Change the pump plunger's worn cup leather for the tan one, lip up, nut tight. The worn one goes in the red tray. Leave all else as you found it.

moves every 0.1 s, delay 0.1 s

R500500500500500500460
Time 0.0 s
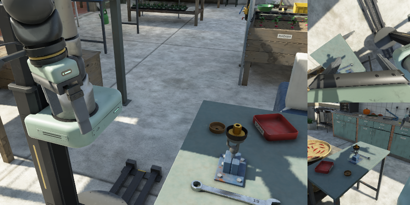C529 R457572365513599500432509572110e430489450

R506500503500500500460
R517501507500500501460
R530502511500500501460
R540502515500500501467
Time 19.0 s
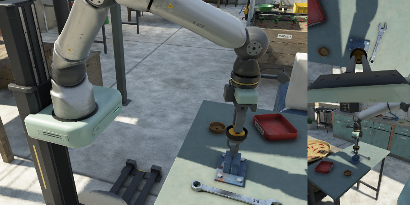C529 R554604405500600500503500400019e470514416

R501500500500444500500
R501500500500445500500
R501500500501445500500
R501500500501445500500e495514482
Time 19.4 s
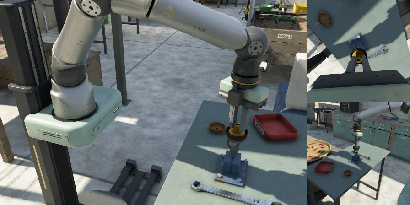C529 R554604405500600500576500435019e468518410

R501500500500445500500
R501500500500445500500
R501500500500445500500
R501500500501445500500e497516484
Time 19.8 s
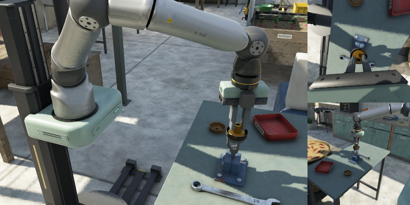C529 R554604405500600500599500512019e467523403

R501500500501446500500
R501500500500455500500
R501500500500467499510
R500500500500481499500
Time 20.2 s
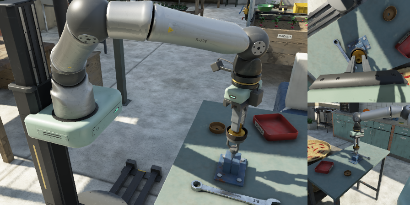C529 R554604405499600500563500578019e466529397

R500500500
hold
R500500500500504500500
R500500500500523500500e501497503
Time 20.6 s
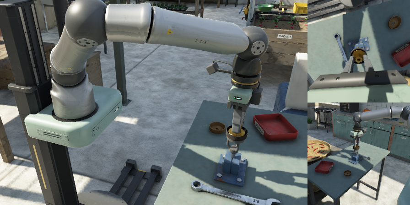C529 R554604405500600500549500587029e465530396

R500500500500544500500
R500500500500553500500
R500500501500555500500
R500500500500555500500e503488513
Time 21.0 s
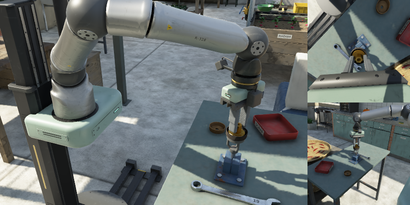C529 R554604405500600500587500549029e466526400

R500500500500555500500
R500500500501555500500
R500500501500555500500
R500500500500554500500
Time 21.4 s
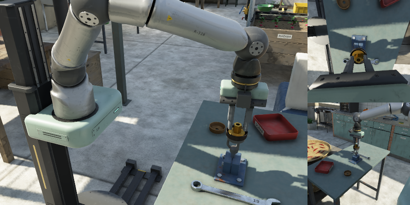C529 R554604405500600500595500468029e467521406

R500499500500554500500e504491513
R500499499500555500500
R500500500500555500500
R500500501500554500500
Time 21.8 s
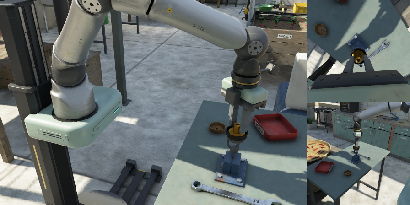C529 R554604404500600500540500408029e469516413

R500500500500554500500
R500500500500555500500e505495512
R500500500500555500500
R500500499500555500500
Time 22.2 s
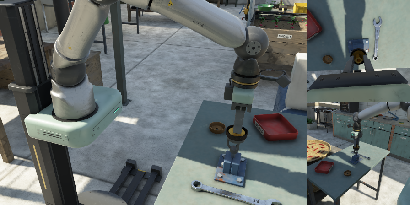C529 R554604405500600500459500409029e471513420

R500500501500554500500
R500500500500554500500
R500500500500555500500
R500500500500555500500e504497510
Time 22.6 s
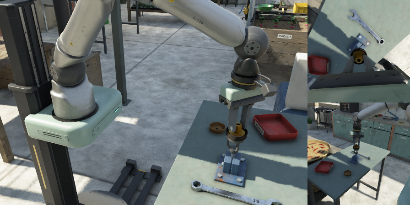C529 R554604405500600500405500469029e474510426

R500500500500555500500
R500500499500555500500
R500500501500553500500
R500500500500544500500
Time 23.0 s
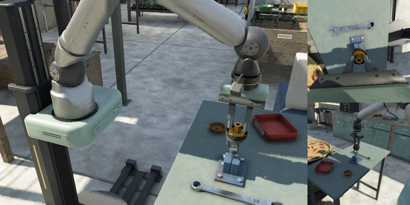C529 R554604405500600500413500550029e476509432

R500500500500533500500
R500500500500518500500
hold
R500500500
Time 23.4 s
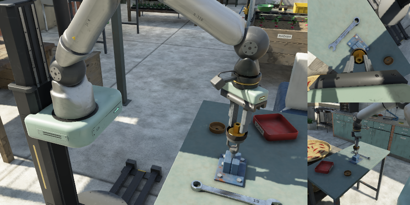C529 R554604405500600500448500586029e478509435

R500500500500500500471
hold
hold
hold
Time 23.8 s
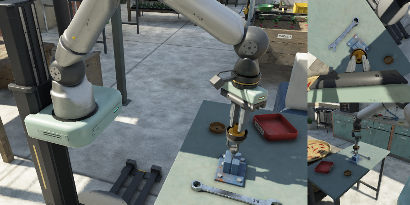C529 R554604405500600500449500586019e478509435

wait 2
R501500499500476500500
R501500499500453500500e494502487
R501500499500446500500
R501500499500445500500
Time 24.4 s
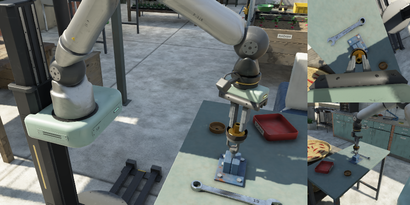C529 R554604405500600500423500564019e477509433

R501500499500444499500
R501500499500444499500
R501500499500444500500e494504484
R501500499500445500500
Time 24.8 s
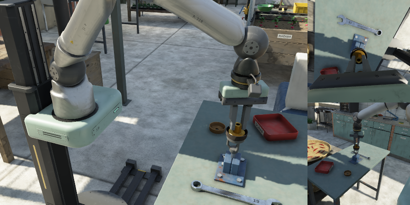C529 R554604405500600500401500486019e474510428

R501500499500445500500
R501500499500444500500
R501500499500444500500e493507483
R501500499500445500500
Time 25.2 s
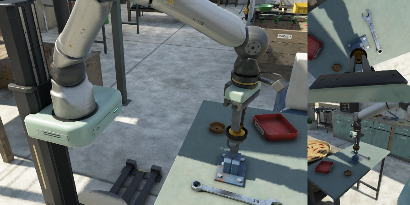C529 R554604405500600500444500417019e472512422

R501500499500445499500
R501500499500444499500
R501500500500444500500e495510483
R501500500500445500500
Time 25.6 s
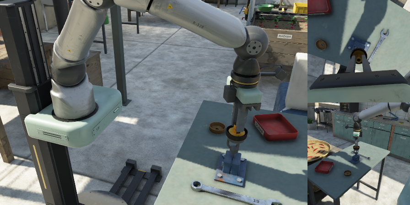C529 R554604405500600500523500403019e470515415

R501500500500445500500
R501500500500444500500
R501500500500444500500e496514482
R501500500500444500500
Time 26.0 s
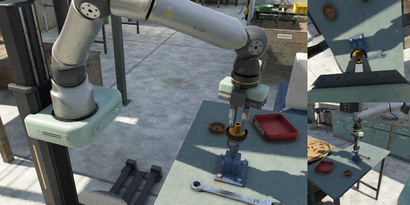C529 R554604405500600500588500452019e468519408

R501500500501444500500
R501500500501445500500
R501500500500445500500
R501500500500446499500e497516484
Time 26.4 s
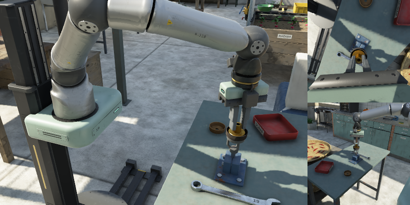C529 R554604405500600500595500533019e466525401

R501500500500454500500
R501500500500466500510
R501500500500481499500
hold
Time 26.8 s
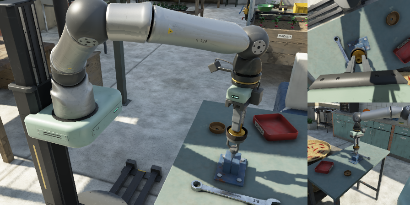C529 R554604405500600500554500584026e466530396

hold
R500500500500504500500
R500500500500523500500
R500500500500544500500e502490509
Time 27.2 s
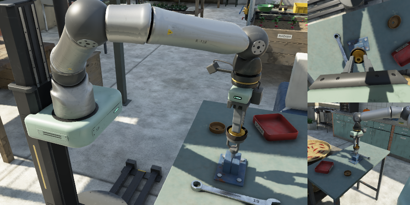C529 R554604405500600500551500586029e465530396

R500500500500553500500
R500500500501555500500
R500499500500555500500
R500499500500555500500e503488514
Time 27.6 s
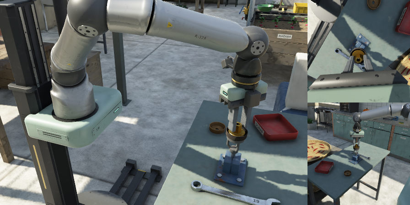C529 R554604405500600500595500530029e466525401

R500500500500555500500
R500501500500555500500
R500500501500554500500
R500499500500554500500
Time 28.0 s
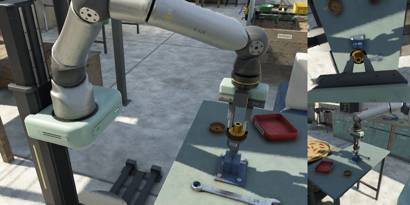C529 R554604405500600500586500449029e468519408

R500500499500555500500e504492513
R500500500500555500500
R500500500500555500500
R500500500500554500500
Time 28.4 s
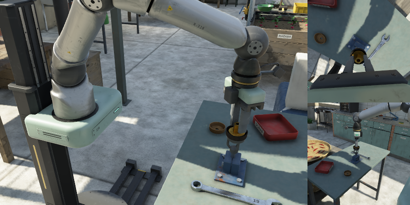C529 R554604405500600500520500402029e470515415

R500500500500554500500
R500500500500555500500e504495512
R500499500500555500500
R499500499500555500500
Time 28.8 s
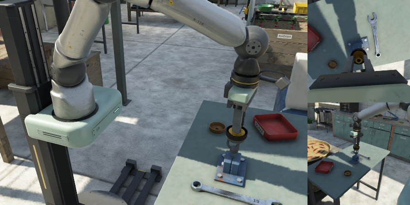C529 R554604405500600500441500419029e472512421

R500500501500554500500
R500500501500554500500
R500500500500555500500
R500500500500555500500e504497510
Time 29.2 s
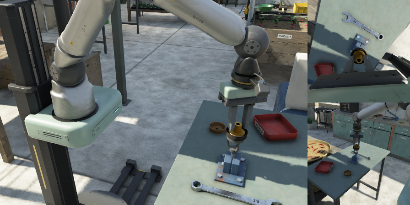C529 R554604405500600500401500489029e474510428

R500500500500554500500
R500500499500553500500
R500500500500544500500
R500500500500533500500
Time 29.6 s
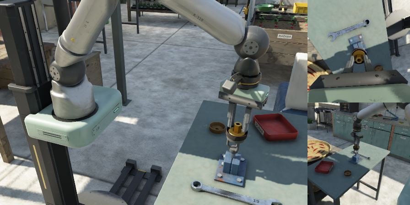C529 R554604405500600500425500566029e477509433

R500500500500518500500
R500500500
R500500500500501500500
R500500500500500500471
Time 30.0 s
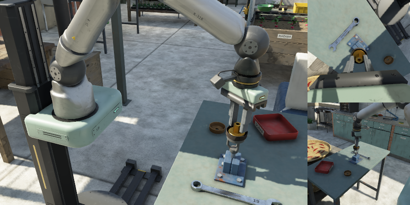C529 R554604405500600500449500586029e478509435

hold
hold
hold
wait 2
R500500499500478500500
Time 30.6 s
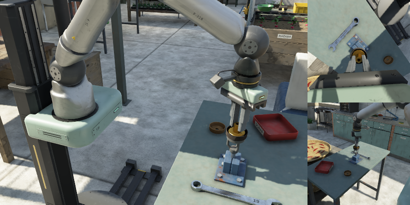C529 R554604405500600500449499586019e478508435

R500500499500455500500e494502488
R500500499500447500500
R501500499500447500500
R501500499500447499500
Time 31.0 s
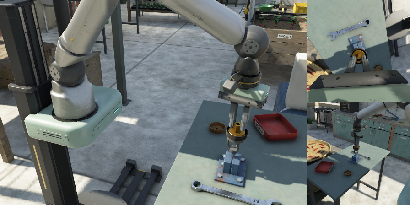C529 R554604405500600500412499548019e476509432

R501500499500447499500
R501500499500447500500e494504484
R501500499500447500500
R501500499500447500500
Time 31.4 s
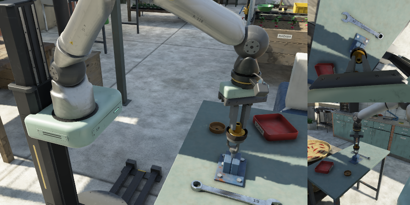C529 R554604405500600500404500471019e474510426

R501500499500447500500
R501500499500447499500
R501500499500447499500e494507483
R501500499500446500500
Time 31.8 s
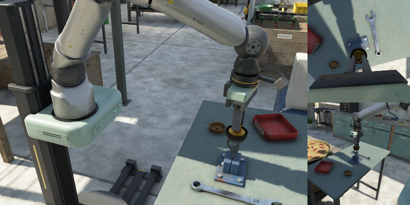C529 R554604405500600500454500411019e471512421

R501500499500446500500
R501500499500447500500
R501500500500447500500
R501500500500447500500e495511482
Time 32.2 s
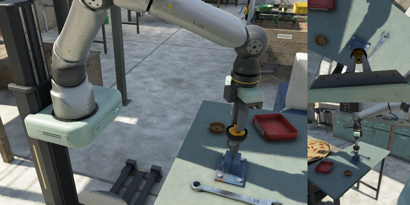C529 R554603405500600500532500405019e469515414

R501500500500447500500
R501500500501447500500
R501500500501447500500
R501500500500447500500
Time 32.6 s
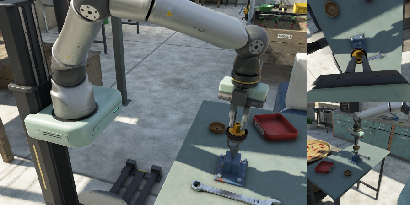C529 R554603405500600500591500458019e467520407

R501499500500447500500e496514484
R501498500500447500500
R501497500501451500500
R501497500501470500500
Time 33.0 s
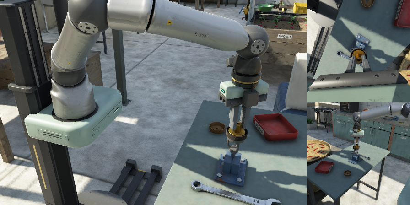C529 R554603405500600500593500536019e466525401

R501497500500489499500
hold
hold
R500500500500500500500
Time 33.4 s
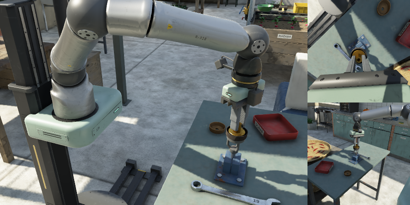C529 R554603405500600500580500560019e466527399

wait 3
R500500500500500500510
hold
R500500500500502500500
R500499500500519500500
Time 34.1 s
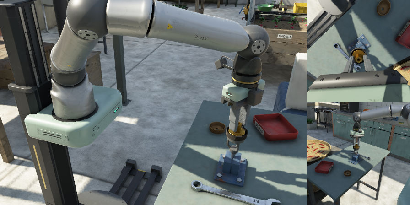C529 R554603405500600500580500560029e466527399

R500499500500540500500
R501499500500551500500
R500500500500553500500e503488513
R500501500500553500500
